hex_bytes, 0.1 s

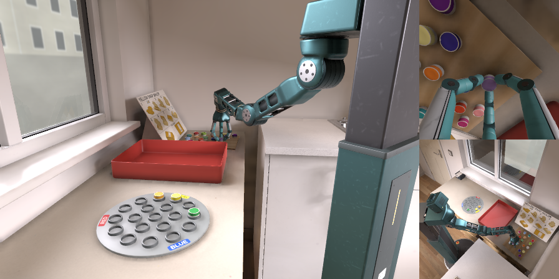R 59 381 1366, -1 100 0, -4 0 -100, 25, tips 0 -21 152, 18 10 152, -18 10 152. Base. Camera 1239, 0 27 96, 100 1 0

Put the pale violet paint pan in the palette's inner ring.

7D485E7767F880B7D7EEA800800800800800800800800800800800800
